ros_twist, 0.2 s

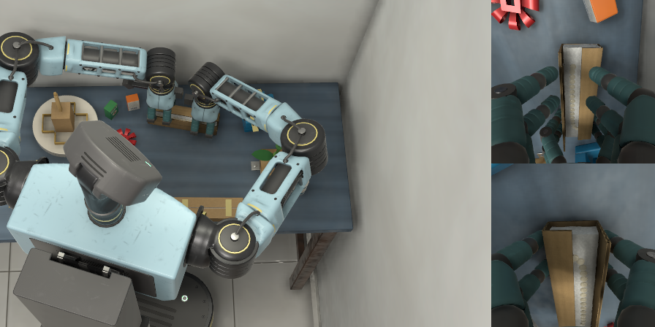R 470 -66 798, 0 0 -100, -99 -11 0, 47, tips 19 -31 131, 19 32 131, -19 32 132, -19 -31 131. L 446 37 848, 0 0 -100, 99 13 0, 31, tips 19 24 131, 19 -23 131, -19 -23 131, -19 23 131. Base. Camera -336 -277 2667, 36 4 -93, 29 -96 7

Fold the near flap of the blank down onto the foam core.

right_twist: {linear: {x: 0.000, y: 0.000, z: 0.000}, angular: {x: 0.00, y: 0.00, z: 0.00}}
right_gripper: {position: 0.032}
right_thumb: {thumb_x: 0.000, thumb_y: 0.000, thumb_z: 0.000}
right_index: {index_x: 0.000, index_y: 0.000, index_z: 0.000}
right_middle: {middle_x: 0.000, middle_y: 0.000, middle_z: 0.000}
right_ring: {ring_x: 0.000, ring_y: 0.000, ring_z: 0.000}
left_twist: {linear: {x: 0.012, y: -0.002, z: 0.001}, angular: {x: 0.00, y: 0.00, z: 0.00}}
left_gripper: {position: 0.031}
left_thumb: {thumb_x: 0.000, thumb_y: 0.000, thumb_z: 0.000}
left_index: {index_x: 0.000, index_y: 0.000, index_z: 0.000}
left_middle: {middle_x: 0.000, middle_y: 0.000, middle_z: 0.000}
left_ring: {ring_x: 0.000, ring_y: 0.000, ring_z: 0.000}
cmd_vel: {linear: {x: 0.000, y: 0.000}, angular: {z: 0.00}}
